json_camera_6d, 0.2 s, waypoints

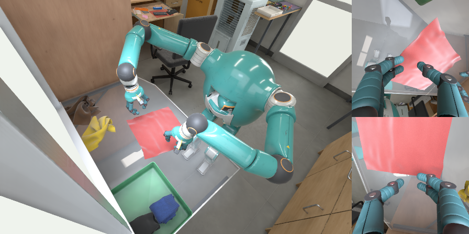R -181 -42 851, 5 57 82, -80 52 -31, 27, tips 0 -22 146, 12 22 147, -12 22 146. L -12 114 753, -35 39 85, -85 -52 -11, 27, tips 0 23 146, 12 -21 147, -12 -21 146. Base. Camera 1574, 12 -61 -78
{"right": {"position": [-0.181, -0.042, 0.851], "rotation": [0.599, 0.640, -0.481, -0.799, 0.518, -0.305], "gripper": 0.027, "thumb": [0.000, -0.022, 0.146], "index": [0.012, 0.022, 0.147], "middle": [-0.012, 0.022, 0.146]}, "left": {"position": [-0.012, 0.114, 0.753], "rotation": [-0.399, 0.763, -0.509, -0.849, -0.517, -0.110], "gripper": 0.027, "thumb": [0.000, 0.023, 0.146], "index": [0.012, -0.021, 0.147], "middle": [-0.012, -0.021, 0.146]}, "base": [0.000, 0.000, 0.000]}

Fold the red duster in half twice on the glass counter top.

{"right": {"position": [-0.138, -0.052, 0.874], "rotation": [0.573, 0.667, -0.476, -0.820, 0.454, -0.349], "gripper": 0.027, "thumb": [0.000, -0.023, 0.146], "index": [0.012, 0.022, 0.147], "middle": [-0.012, 0.022, 0.146]}, "left": {"position": [0.007, 0.104, 0.771], "rotation": [-0.136, 0.835, -0.533, -0.942, -0.275, -0.191], "gripper": 0.027, "thumb": [0.000, 0.023, 0.146], "index": [0.012, -0.022, 0.147], "middle": [-0.012, -0.022, 0.147]}, "base": [0.000, 0.000, 0.000]}
